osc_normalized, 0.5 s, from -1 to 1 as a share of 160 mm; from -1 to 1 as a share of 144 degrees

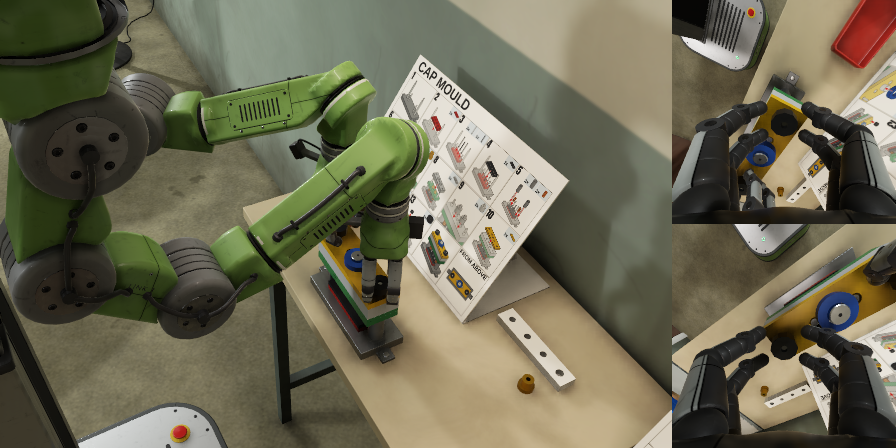R 444 -198 146, 0 0 -100, 55 83 0, 38, tips 18 -27 146, 18 27 146, -18 26 146, -18 -27 146. L 449 -58 146, 0 1 -100, 90 44 0, 37, tips 19 26 146, 18 -27 146, -18 -27 146, -18 26 146. Base. Camera 35 -767 920, 37 63 -68, 87 -48 2

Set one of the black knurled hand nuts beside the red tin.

[0.008, 0.030, 0.004, -0.001, 0.000, -0.436, 0.40, 0.000, 0.000, 0.000, 0.000, 0.000, 0.000, 0.000, 0.000, 0.000, 0.000, 0.000, 0.000, 0.024, 0.021, 0.003, -0.002, 0.001, -0.432, 0.41, 0.000, 0.000, 0.000, 0.000, 0.000, 0.000, 0.000, 0.000, 0.000, 0.000, 0.000, 0.000, 0.000, 0.000, 0.000]
